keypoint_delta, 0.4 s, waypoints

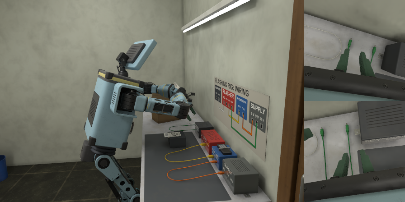R 265 538 1628, 47 88 7, 13 1 -99, 29. L 325 524 1750, 51 86 5, 10 0 -100, 26. Base. Camera 647, -1 23 97, 100 6 0

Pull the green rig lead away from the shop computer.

R486543532509499489500499489 L509540527500497487509498488 B500500500
